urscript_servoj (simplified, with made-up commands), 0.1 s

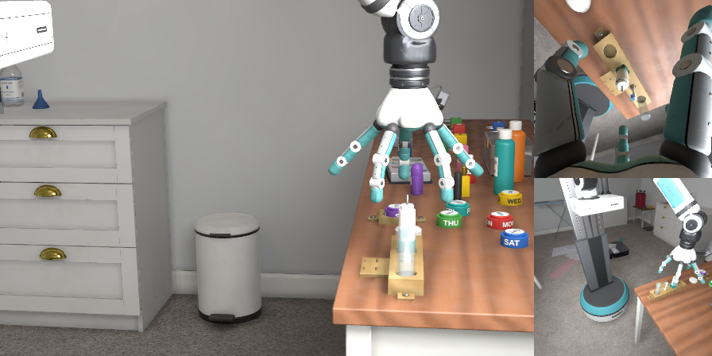R joints -16 67 66 0 47 111, 701 182 133, 0 0 -100, -10 -100 0, 154, tips 0 -84 147, 110 -36 132, 51 69 147, -50 69 147, -113 -36 129. Torso joints 861. Base. Camera 478 -1100 433, 0 98 -22, 100 -1 -2
servoj([-0.2747, 1.1660, 1.1474, 0.0012, 0.8288, 1.9412])
rq_move(7)
set_thumb([0.000, -0.084, 0.147])
set_index([0.110, -0.036, 0.132])
set_middle([0.051, 0.069, 0.147])
set_ring([-0.050, 0.069, 0.147])
set_little([-0.113, -0.036, 0.129])
set_torso([0.861])
set_base([0.000, 0.000, 0.0000])

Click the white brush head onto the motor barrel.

servoj([-0.2645, 1.1555, 1.1657, -0.0003, 0.8222, 1.8230])
rq_move(36)
set_thumb([0.000, -0.074, 0.147])
set_index([0.112, -0.037, 0.129])
set_middle([0.044, 0.061, 0.147])
set_ring([-0.044, 0.061, 0.147])
